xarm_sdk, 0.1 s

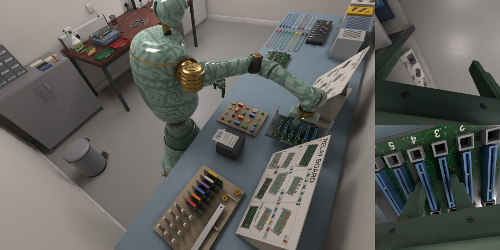R 442 -546 916, -1 0 -100, -52 85 0, 39. L 399 104 705, 0 0 -100, 0 100 0, 110. Base. Camera -166 -869 1697, 16 62 -77, 89 -42 -15
right.set_servo_cartesian([441.8, -546.1, 915.8, 179.9, -0.3, -148.5])
right.set_gripper_position(301)
left.set_servo_cartesian([399.0, 104.0, 705.4, 179.9, -0.1, -180.0])
left.set_gripper_position(850)
base.move(0.0, 0.0, 0.0)

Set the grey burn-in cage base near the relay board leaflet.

right.set_servo_cartesian([439.6, -545.2, 892.3, 179.6, -0.3, -148.5])
right.set_gripper_position(221)
left.set_servo_cartesian([398.1, 105.1, 705.8, 180.0, 0.0, -180.0])
base.move(0.1, 0.0, 0.0)
